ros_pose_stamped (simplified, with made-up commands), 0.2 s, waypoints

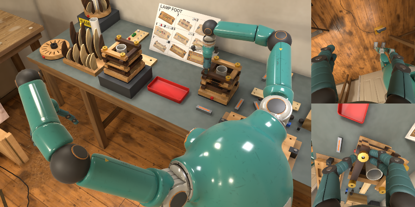R 509 -325 187, -1 0 -100, 72 -69 0, 30, tips 0 -24 145, 12 23 147, -12 23 147. L 401 457 358, 0 -1 -100, 0 -100 1, 126, tips 0 75 145, 12 -74 147, -12 -74 147. Base. Camera -316 449 1112, 60 -34 -73, -53 -84 -5
right_pose: {position: {x: 0.5094, y: -0.3252, z: 0.1875}, orientation: {x: -0.920, y: -0.391, z: 0.005, w: 0.000}}
right_gripper: {position: 0.0302}
right_thumb: {thumb_x: 0.0000, thumb_y: -0.0241, thumb_z: 0.1454}
right_index: {index_x: 0.0115, index_y: 0.0230, index_z: 0.1466}
right_middle: {middle_x: -0.0115, middle_y: 0.0233, middle_z: 0.1471}
left_pose: {position: {x: 0.4008, y: 0.4574, z: 0.3585}, orientation: {x: 1.000, y: 0.001, z: 0.002, w: 0.003}}
left_gripper: {position: 0.1261}
left_thumb: {thumb_x: 0.0000, thumb_y: 0.0751, thumb_z: 0.1454}
left_index: {index_x: 0.0115, index_y: -0.0741, index_z: 0.1465}
left_middle: {middle_x: -0.0115, middle_y: -0.0741, middle_z: 0.1465}
base: {forward: 0.0000, left: 0.0000, turn_left: 0.000}

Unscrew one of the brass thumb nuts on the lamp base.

right_pose: {position: {x: 0.5107, y: -0.3247, z: 0.1855}, orientation: {x: -0.989, y: -0.148, z: 0.002, w: -0.002}}
right_gripper: {position: 0.0307}
right_thumb: {thumb_x: 0.0000, thumb_y: -0.0242, thumb_z: 0.1454}
right_index: {index_x: 0.0115, index_y: 0.0230, index_z: 0.1465}
right_middle: {middle_x: -0.0115, middle_y: 0.0231, middle_z: 0.1470}
left_pose: {position: {x: 0.4009, y: 0.4574, z: 0.3583}, orientation: {x: 1.000, y: 0.001, z: 0.002, w: 0.003}}
base: {forward: -0.0001, left: 0.0001, turn_left: 0.000}
